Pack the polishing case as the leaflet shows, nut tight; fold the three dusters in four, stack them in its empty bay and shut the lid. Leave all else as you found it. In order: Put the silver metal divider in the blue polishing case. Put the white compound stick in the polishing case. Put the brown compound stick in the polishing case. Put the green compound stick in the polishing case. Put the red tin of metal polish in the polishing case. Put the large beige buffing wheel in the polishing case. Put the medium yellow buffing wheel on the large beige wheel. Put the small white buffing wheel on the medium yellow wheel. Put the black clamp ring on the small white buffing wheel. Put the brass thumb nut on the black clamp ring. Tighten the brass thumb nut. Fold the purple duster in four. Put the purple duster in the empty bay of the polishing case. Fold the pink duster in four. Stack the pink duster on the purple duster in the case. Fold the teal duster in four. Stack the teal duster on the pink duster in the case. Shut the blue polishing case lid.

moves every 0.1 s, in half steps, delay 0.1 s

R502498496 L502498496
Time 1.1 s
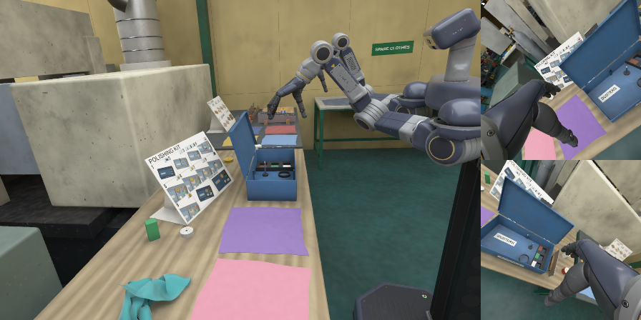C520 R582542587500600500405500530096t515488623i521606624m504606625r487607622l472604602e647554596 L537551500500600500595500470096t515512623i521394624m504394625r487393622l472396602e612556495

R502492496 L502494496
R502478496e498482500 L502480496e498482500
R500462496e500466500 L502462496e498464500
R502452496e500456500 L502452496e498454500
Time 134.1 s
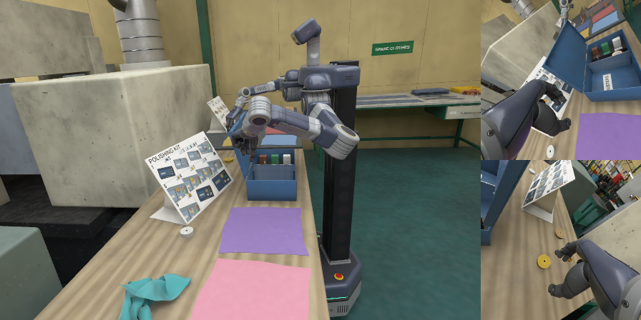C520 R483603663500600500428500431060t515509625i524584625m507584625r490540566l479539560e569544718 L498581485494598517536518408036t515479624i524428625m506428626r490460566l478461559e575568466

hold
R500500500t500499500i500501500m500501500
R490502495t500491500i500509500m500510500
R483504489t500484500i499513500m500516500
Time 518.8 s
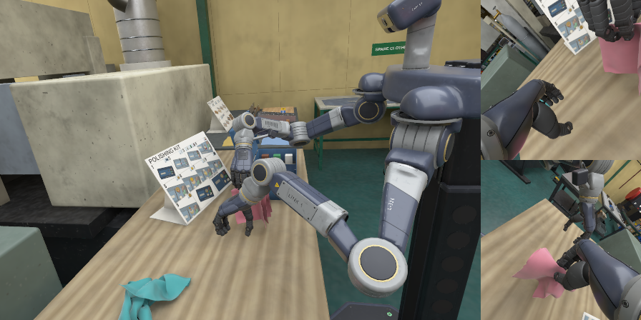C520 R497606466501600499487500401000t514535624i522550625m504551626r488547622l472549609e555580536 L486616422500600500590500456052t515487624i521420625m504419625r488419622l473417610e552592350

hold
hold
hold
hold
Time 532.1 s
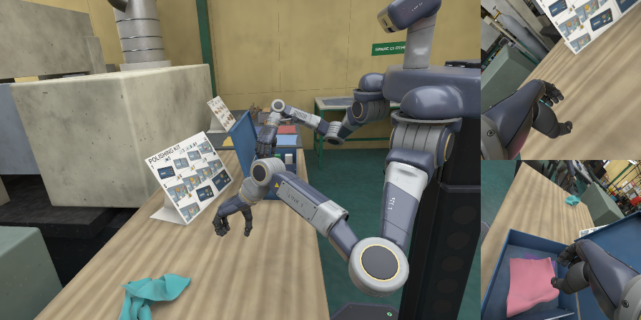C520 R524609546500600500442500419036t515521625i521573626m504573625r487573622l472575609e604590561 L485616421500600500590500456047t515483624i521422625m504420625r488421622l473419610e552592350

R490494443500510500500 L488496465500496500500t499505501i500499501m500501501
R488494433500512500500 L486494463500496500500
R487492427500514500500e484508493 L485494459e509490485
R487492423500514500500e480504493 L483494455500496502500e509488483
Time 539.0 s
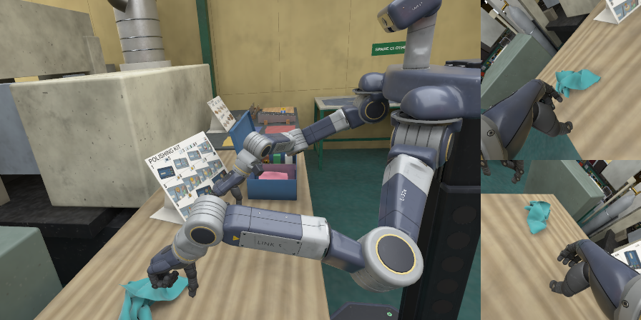C520 R479614441500600500402500481045t515517625i521576626m504576625r487577622l472579609e546581512 L454614370500600500587500451030t515485625i515423626m506456575r490460566l478461560e551581343

R520510497500512500500 L511498541500532500500t500500499i500503500m500501500r500500499
R520510497500512500500 L511498541500532500500t500494499i500507499
R520510497500510500500e500502496 L512498539500530500500t500499500i500497501r500500501
R520510497500510500500 L511500541502530500500m500499500r500500501
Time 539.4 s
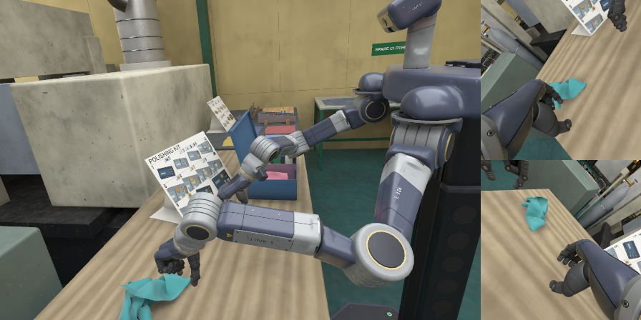C520 R483616440500600500400500490045t515517625i521576626m504576625r487577622l472579609e547583511 L456615379500600500573500432022t515480624i516429625m506457574r490460566l479461559e548580345

R518510497500512500500 L509500541502530500500m500499500
R520512497500512500500 L511502541500530500500
R520510497500512500500 L511500543500530500500
R520510497500512500500 L511502545500530500500
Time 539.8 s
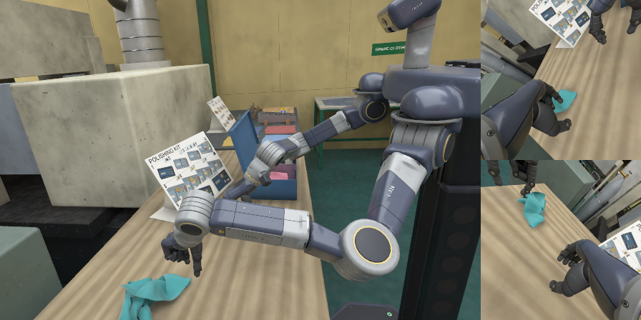C520 R487619439499600500400499499045t515517625i521576626m504576625r487577622l472579609e547584510 L458615387500600500556500417024t515480624i516426626m506456574r490460566l479461559e544580348

R520512497500510500500 L511502545500530500500
R520512497500510500500 L511504545500530500500
R518510497500512500500 L511504547500532500500e475486522
R518510497502512500500 L511504547500532500500
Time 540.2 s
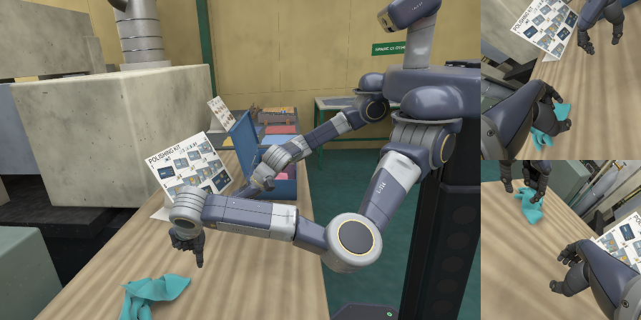C520 R491622438499600500400500508045t515517625i521576626m504576625r487577622l472579609e548587508 L460616397500600500535500406024t515480624i516426626m506456574r490460566l479461559e540579353

R520510495500512500500 L513502545500530500500
R520510497500512500500 L513502545500530500500
R518510499500510500500 L511502543500528500500
R518510497500508500500 L509504541500526500500
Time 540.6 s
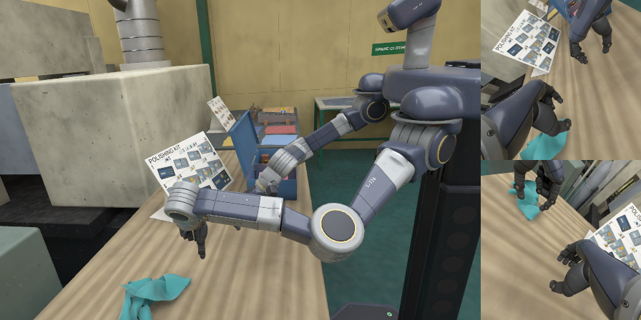C520 R494624437500600500401500517045t515517625i521576626m504576625r487577622l472579609e549589505 L462617407500600500512500401024t515480624i516426626m506456574r490460566l479461559e535577358

R516508497500508500500 L510504535500522500500
R514506499500508500500 L508502529500520500500
R510504499500506500500 L507500522500516500500
R508502499500504500500 L507498518500510500500
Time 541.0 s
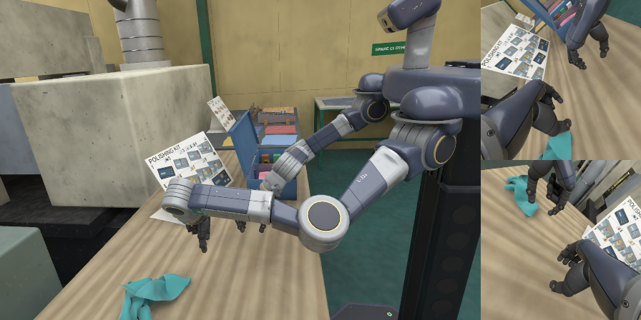C520 R497626436500600500403500523045t515517625i521576626m504576625r487577622l472579609e550590504 L463618414500600500495500400024t515480624i516426626m506456574r490460566l479461559e531576364

L505498510500506500500
L504498504
hold
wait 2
B506504500
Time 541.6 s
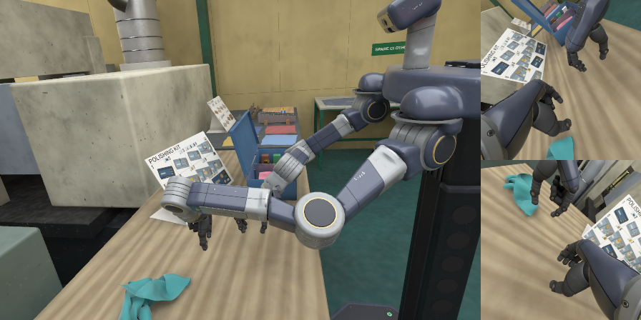C520 R498626436500600500403500524045t515517625i521576626m504576625r487577622l472579609e550590503 L464618415500600500491500400024t515480624i516426626m506456574r490460566l479461559e530575366

B515512501
R498502500 B526521501
L492506495500500500500 B535528501
B542533501
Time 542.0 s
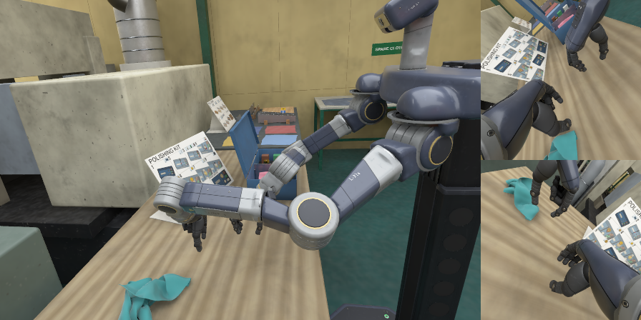C520 R492626433499600500403499523045t515517625i521576626m504576625r487577622l472579609e543590499 L458618412500600500492500400024t515480624i516426626m506456574r490460566l479461559e523575363

B546537501
B548538501
B547537502
B544534502
